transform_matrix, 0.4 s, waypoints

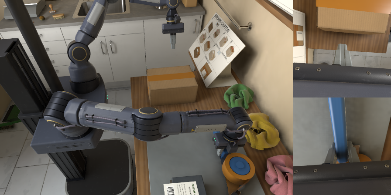R 679 -331 889, -1 0 -100, 100 -2 -1, 22. L 565 225 1079, -1 -34 -94, -100 2 0, 0. Base. Camera 351 -725 1657, 4 71 -71, 99 -10 -5
right matrix: 0.021 1.000 -0.008 0.679 1.000 -0.021 0.005 -0.331 0.005 -0.008 -1.000 0.889; gripper: 0.022
left matrix: -0.014 -1.000 -0.006 0.565 -0.940 0.015 -0.341 0.225 0.341 0.001 -0.940 1.079; gripper: 0.000
base: 0.000 0.000 0.000

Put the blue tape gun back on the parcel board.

right matrix: 0.021 1.000 -0.006 0.679 1.000 -0.021 0.002 -0.331 0.002 -0.006 -1.000 0.888; gripper: 0.050
left matrix: -0.013 -1.000 -0.007 0.565 -0.940 0.015 -0.340 0.226 0.341 0.003 -0.940 1.078
